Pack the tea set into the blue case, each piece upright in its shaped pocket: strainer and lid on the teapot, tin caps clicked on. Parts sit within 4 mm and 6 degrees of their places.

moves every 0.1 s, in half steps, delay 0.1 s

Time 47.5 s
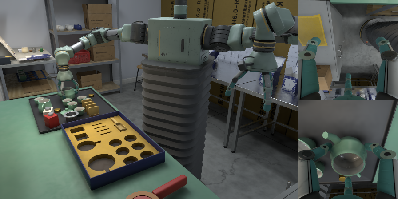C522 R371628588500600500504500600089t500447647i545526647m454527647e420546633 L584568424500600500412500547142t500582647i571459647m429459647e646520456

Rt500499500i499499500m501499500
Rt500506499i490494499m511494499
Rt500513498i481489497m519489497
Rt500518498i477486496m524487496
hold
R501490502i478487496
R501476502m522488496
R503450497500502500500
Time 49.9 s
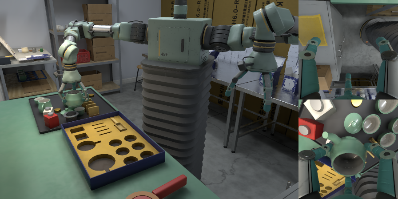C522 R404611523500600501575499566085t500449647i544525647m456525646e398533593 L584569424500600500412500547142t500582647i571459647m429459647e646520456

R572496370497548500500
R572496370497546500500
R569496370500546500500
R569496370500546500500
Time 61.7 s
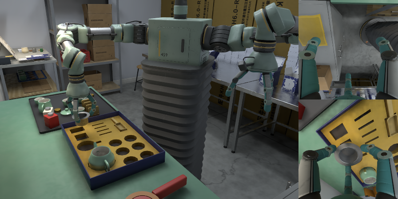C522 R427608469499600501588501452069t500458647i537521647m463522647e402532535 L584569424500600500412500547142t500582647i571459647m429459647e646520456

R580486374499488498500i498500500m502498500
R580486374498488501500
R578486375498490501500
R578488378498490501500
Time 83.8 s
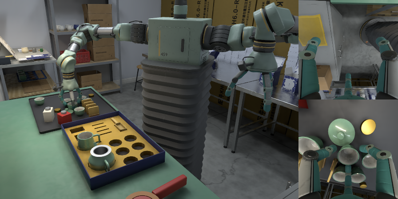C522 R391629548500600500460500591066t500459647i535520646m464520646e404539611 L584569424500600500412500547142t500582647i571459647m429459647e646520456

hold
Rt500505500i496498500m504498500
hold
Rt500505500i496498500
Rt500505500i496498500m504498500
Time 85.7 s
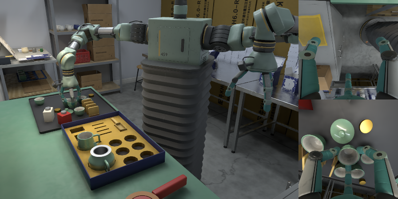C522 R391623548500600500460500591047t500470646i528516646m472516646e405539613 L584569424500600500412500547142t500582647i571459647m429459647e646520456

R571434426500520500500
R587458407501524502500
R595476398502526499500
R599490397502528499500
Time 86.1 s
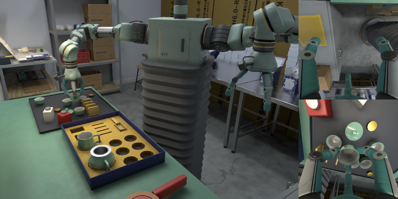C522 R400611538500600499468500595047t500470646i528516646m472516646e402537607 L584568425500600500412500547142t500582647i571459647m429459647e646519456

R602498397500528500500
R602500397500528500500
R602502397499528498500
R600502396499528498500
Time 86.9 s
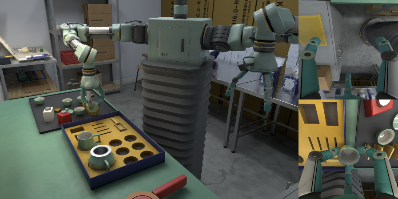C522 R432611504500600500499500600047t500470646i528516646m472516646e395534561 L584569424500600500412500547142t500582647i571459647m429459647e646520456

R602502397500528500500
R600502398500528500500
R599500397500528500500
R599502397499528498500
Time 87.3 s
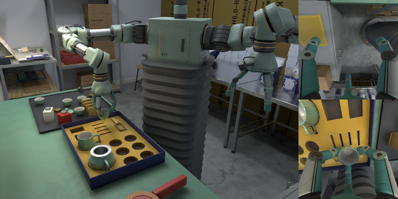C522 R448612486500600501515500599047t500470646i527516646m472516646e402536536 L584569424500600500412500547142t500582647i571459647m429459647e646519456

R599502397497528500500
R599502397497528500500
R599500397497528500500
R599500397500528500500
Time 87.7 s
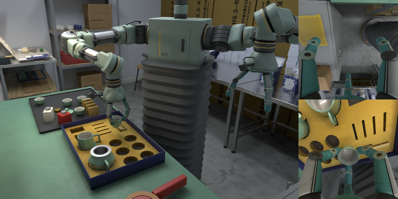C522 R465613469500600500531500595047t500470646i527516646m472516646e414540515 L584569424500600500412500547142t500582647i571459647m429459647e646520456

R599502397500528500500
R597504398500528500500
R596508399497526500500
R594510404497526500500
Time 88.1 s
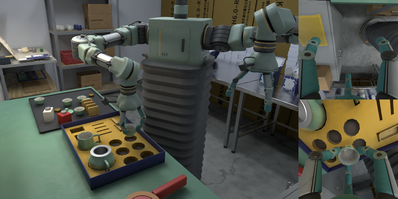C522 R481614451500600501546499589047t500470646i527516646m472516646e430542499 L584569424500600500412500547142t500582647i571459647m429459647e646519456

R580518418497522500500
R559522440497518500500t500510497m513494496
R537522464
hold
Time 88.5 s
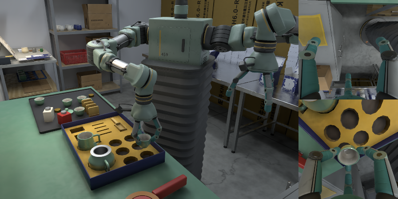C522 R495616437500600501557499582047t500470646i527516646m472516646e448546489 L584569424500600500412500547142t500582647i571459647m429459647e646519456

hold
hold
hold
hold
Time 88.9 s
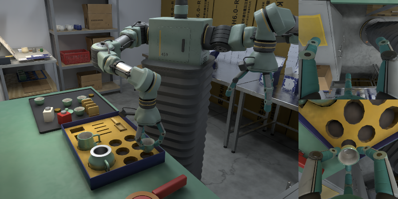C522 R497618434500600500559500581047t500470646i527516646m472517646e451547487 L584569424500600500412500547142t500582647i571459647m429459647e646519456

hold
hold
hold
R497498505
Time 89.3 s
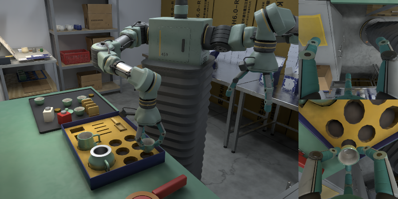C522 R497618434500600500559500581047t500470646i527516646m472517646e451547487 L584569424500600500412500547142t500582647i571459647m429459647e646519456

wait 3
R500496503
hold
R500498503
R500512503
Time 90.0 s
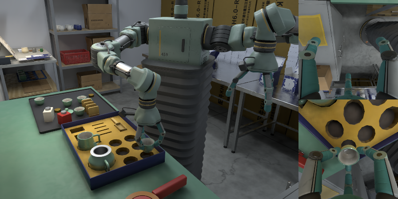C522 R497619434500600500559500581047t500470646i527516646m472517646e451547487 L584569424500600500412500547142t500582647i571459647m429459647e646519456

R500528503
R500540503
R500542503
R500540503
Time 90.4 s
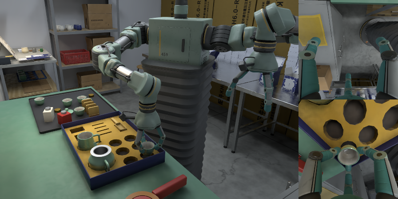C522 R497623434500600500559500581047t500470646i527516646m472517646e452550487 L584569424500600500412500547142t500582647i571459647m429459647e646519456

R500532503
R500520503
hold
hold
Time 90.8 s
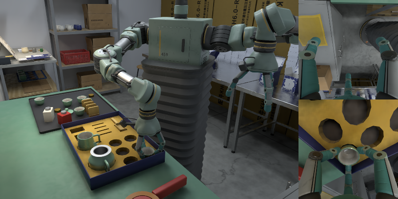C522 R497629434500600500559500581047t500470646i527516646m472517646e453554488 L584569424500600500412500547142t500582647i571459647m429459647e646519456

hold
Rt500505498i493497498m507497498
Rt500501500i500500501m501500500
Rt500498500i501501500m499501500
Rt500497500i502501500m498501500
Rt500496500i503502499m497502500
Rt500494500i504502500m495502500
Rm495503500
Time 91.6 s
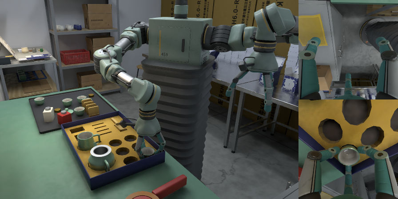C522 R497629434500600500559500581052t500467646i530518646m470518646e453554488 L584569424500600500412500547142t500582647i571459647m429459647e646519456

Rm494503500
Rm494503501
R501498504
R499482506m495503501
R496456508m495504501
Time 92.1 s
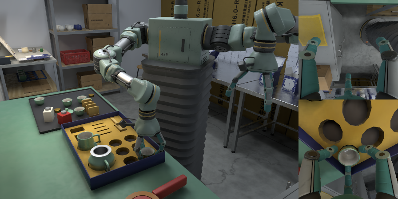C522 R496629434500600500559500581060t500462647i533519646m466519646e453554488 L584569424500600500412500547142t500582647i571459647m429459647e646519456

R481434527
R452428555m500501500
R426440583m504498499
R407460601
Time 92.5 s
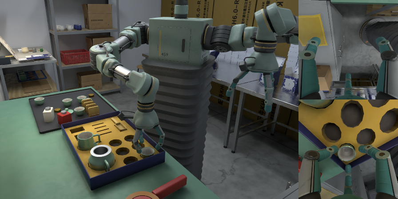C522 R494621437500600499559501581064t500462646i533519646m462522647e447549489 L584569424500600500412500547142t500582647i571459647m429459647e646519456

R401476609m504498500
R399488613
R400494612
R400496612
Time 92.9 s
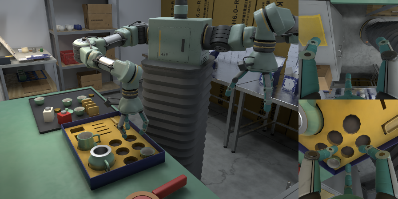C522 R478616454500600499559501581061t500462646i533519646m466520647e427545501 L584569424500600500412500547142t500582647i571459647m429459647e646519456

R402498613
R402498613
R399498613
R399498613
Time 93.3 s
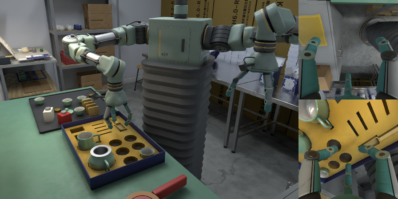C522 R462616471500600499559501581060t500462646i533519646m467519647e411543519 L584569424500600500412500547142t500582647i571459647m429459647e646520456

R399498613
R400498612
R400498612
R400498612
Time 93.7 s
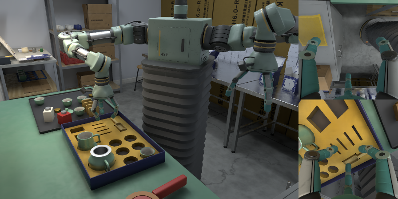C522 R446616489500600499559501581060t500462646i533519646m467519647e400542541 L584569424500600500412500547142t500582647i571459647m429459647e646520456

R400498612
R400498612
R400498612
R400498612
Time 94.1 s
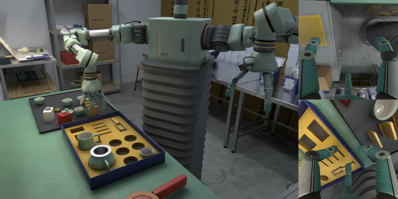C522 R431616505500600499559500581060t500462646i533519646m467519647e395540567 L584569424500600500412500547142t500582647i571459647m429459647e646520456

R400498612
R402498610
R403498612
R403498612
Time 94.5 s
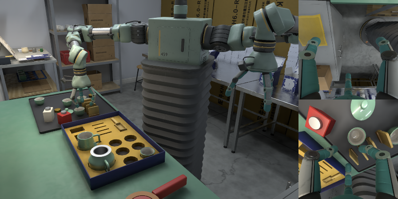C522 R413616525500600499559500581060t500462646i533519646m467519647e397538592 L584569424500600500412500547142t500582647i571459647m429459647e646520456

R400498612
R400500612
R402502610
R405508608e537498563
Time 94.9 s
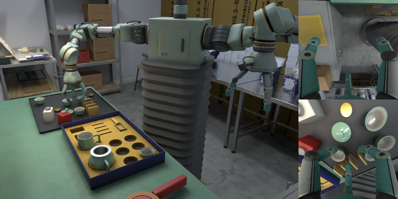C522 R396616543500600499559500581060t500462646i533519646m467519647e404537610 L584568424500600500412500547142t500582647i571459647m429459647e646519456

R418514592e529502544
R439522571e516506526
R463520543
R481514524
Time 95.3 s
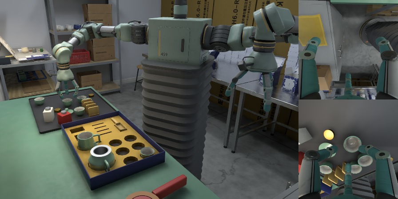C522 R382618558501600499559500581060t500462646i533519646m467519647e409537619 L584568424500600500412500547142t500582647i571459647m429459647e646520456

hold
hold
hold
hold
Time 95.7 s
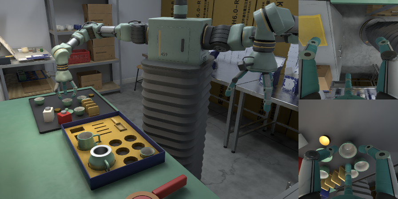C522 R379620561500600500559500581060t500462646i533519646m467519647e409537620 L584569424500600500412500547142t500582647i571459647m429459647e646519456

hold
R504496499
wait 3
R503498500
hold
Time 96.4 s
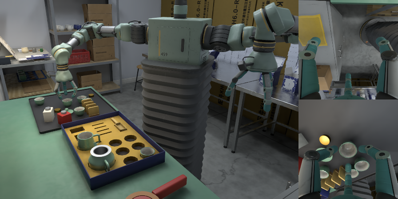C522 R380620561500600500559500581060t500462646i533519646m467519647e409537620 L584569424500600500412500547142t500582647i571459647m429459647e646519456

hold
R501512502t500497500i503501500m498501500
R501526502
R503534503
R501532502i501501500
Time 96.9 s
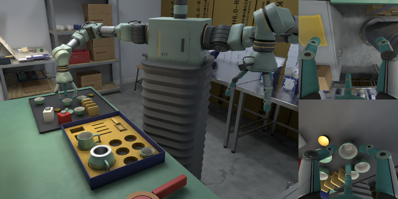C522 R380623561500600500559500581064t500460646i535520646m466520647e409537619 L584568424500600500412500547142t500582647i571459647m429459647e646519456

R503528503
R501520502
R501512502
hold
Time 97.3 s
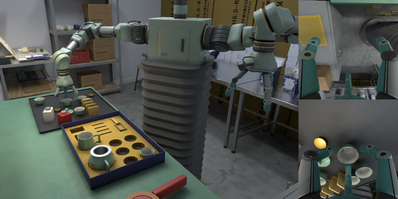C522 R380628561500600500559500581065t500459646i535520646m465520647e408537618 L584569424500600500412500547142t500582647i571459647m429459647e646519456

hold
hold
Rt500504500i497498500m504498500
Rt500505500i496498500m505497500
Ri496498500
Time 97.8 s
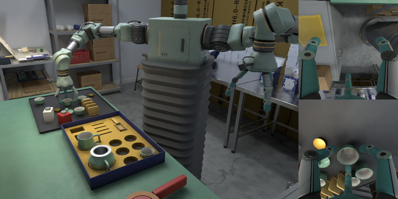C522 R380628561500600500559500581062t500461646i534520646m466520647e407537617 L584568424500600500412500547142t500582647i571459647m429459647e646519456

Rt500505500i496498500m505497500
Rt500505500i496498500m505497500
Rt500505500i496498500m505497500
Rt500499500i496498500m501499500
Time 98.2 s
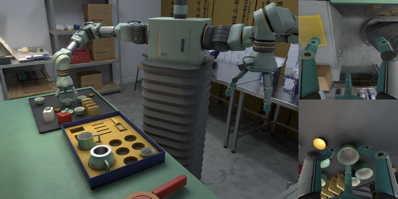C522 R380628561500600500559500581051t500466647i530517646m472517647e407537617 L584568424500600500412500547142t500582647i571459647m429459647e646519456

Rt500501500i500499500m501499499
Rt500505499i495497499m507496498
Rt500510497i490494496m512493495
R501496502t500512496i485492494m516491494
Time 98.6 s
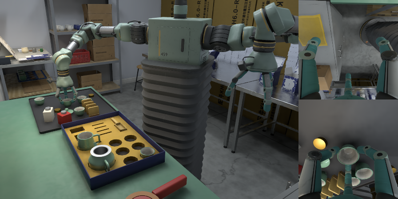C522 R380628561500600500559500581049t500467647i529516647m473516647e407537617 L584568424500600500412500547142t500582647i571459647m429459647e646519456

R501484502
R504466499i486492495m514492495
R511438488
R524416472
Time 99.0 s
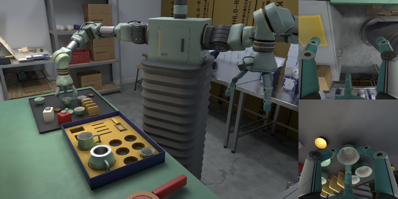C522 R380626561500600500559500581047t500468646i528516646m474515646e408537618 L584568424500600500412500547142t500582647i571459647m429459647e646519456

R545416444
R564432418
R581454397
R587472386
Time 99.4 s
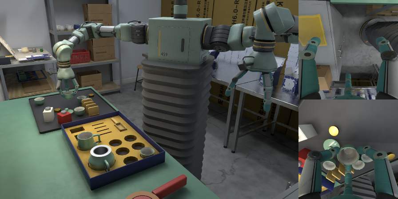C522 R387614551500600499559501581047t500468646i528516646m474515646e408536618 L584568425500600500412500547142t500582647i571459647m429459647e646519456

R590482383
R593488384
R593490384e457500377
R593490384e464496366 Le497504497
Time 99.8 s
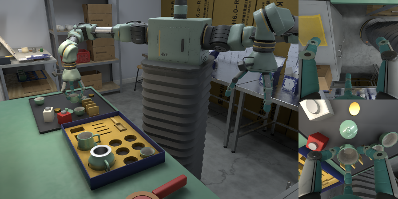C522 R401611532500600500559500581047t500468646i528516646m474515646e401537603 L584569424500600500412500547142t500582647i571459647m429459647e646519456

R592490385
R592490385
R592490385
R592490382
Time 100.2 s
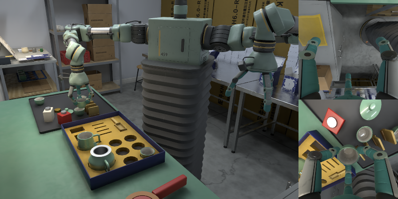C522 R416610512500600500559500581047t500468646i528516646m474515646e395536581 L584569424500600500412500547142t500582647i571459647m429459647e646520456

R592490382
R592490382
R592490385
R592492385
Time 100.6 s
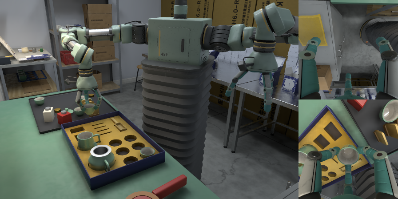C522 R431609493500600500559500581047t500468646i528516646m474515646e396537556 L584569424500600500412500547142t500582647i571459647m429459647e646520456

R592492385e550500354
R590490383
R590490383
R590490383
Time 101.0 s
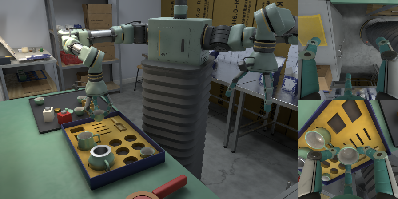C522 R445608473500600500559500581047t500468646i528516646m474515646e403538532 L584569424500600500412500547142t500582647i571459647m429459647e646520456

R592490385
R590490386
R590492386
R589492385
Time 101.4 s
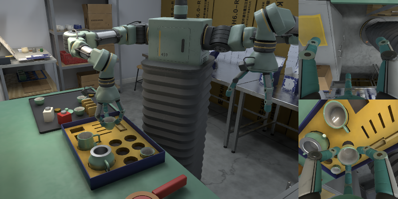C522 R460607454500600500559500581047t500468646i528516646m474515646e416538512 L584569424500600500412500547142t500582647i571459647m429459647e646520456

R589498385
R588506387
R580528399
R566550417
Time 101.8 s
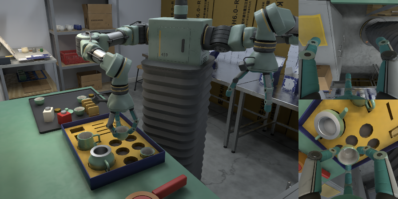C522 R475607434500600501559500581047t500468646i528516646m474515646e435538495 L584569424500600500412500547142t500582647i571459647m429459647e646520456

R542562447
R519560476
R503542495
hold
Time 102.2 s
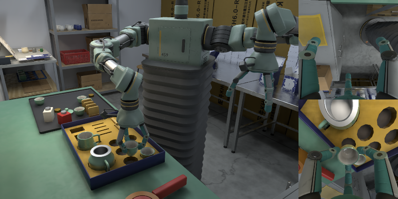C522 R482617425500600500559500581047t500468646i528516646m474515646e450544488 L584569424500600500412500547142t500582647i571459647m429459647e646520456

hold
hold
hold
hold
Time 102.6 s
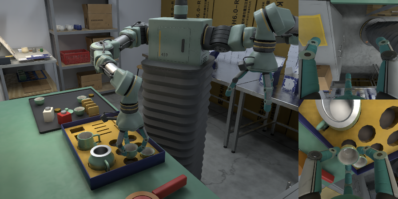C522 R482618425500600500559500581047t500468646i528516646m474515646e450546488 L584569424500600500412500547142t500582647i571459647m429459647e646520456

hold
R498496507i486493495m514493495
R496496508
hold
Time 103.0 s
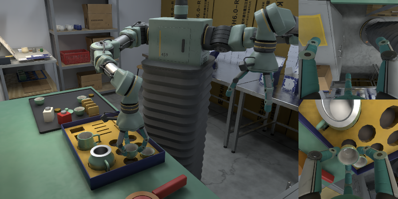C522 R482619425500600500559500581047t500468646i528516646m474516646e450546488 L584569424500600500412500547142t500582647i571459647m429459647e646520456

R497496505
hold
hold
R500512503
R500528503
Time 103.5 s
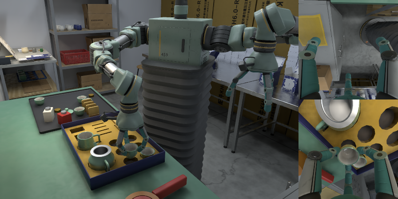C522 R482618425500600500559500581047t500468646i528516646m474516646e450546488 L584569424500600500412500547142t500582647i571459647m429459647e646520456

R501542504
R501544504
R500540503
R501532504
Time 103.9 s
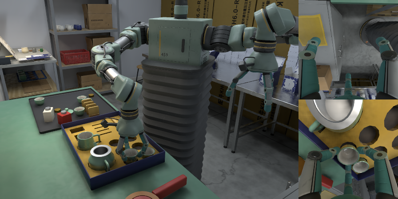C522 R482625425500600500559500581047t500468646i528516646m474516646e451550488 L584569424500600500412500547142t500582647i571459647m429459647e646520456

R501520504
hold
hold
hold
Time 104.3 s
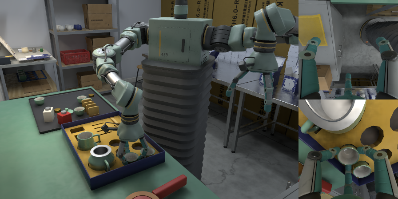C522 R482629425500600500559500581047t500468646i528516646m474516646e452553488 L584569424500600500412500547142t500582647i571459647m429459647e646520456

Rt500508498i489494497m511495497
Rt500503499i496498499m504498499
Rt500499500i501500500m499500500
Rt500498500i502501500m498501500
Rt500497500i503502500m497502500
Rt500496500i503502500m497502500
Rm497502500
hold
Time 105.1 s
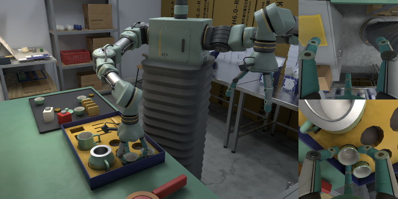C522 R482629425500600500559500581054t500465646i531518646m471517646e452553488 L584569424500600500412500547142t500582647i571459647m429459647e646520456

Rm498501500
hold
R500492503
R500470503
R495442507m499501500
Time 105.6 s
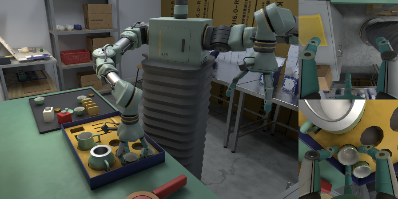C522 R482629425500600500559500581058t500463646i532519646m469519646e452553488 L584569424500600500412500547142t500582647i571459647m429459647e646520456

R482420528t500499500i501500500
R467412554500498500500m498501500
R447428586500496500500m499500500
R432452609502494499500
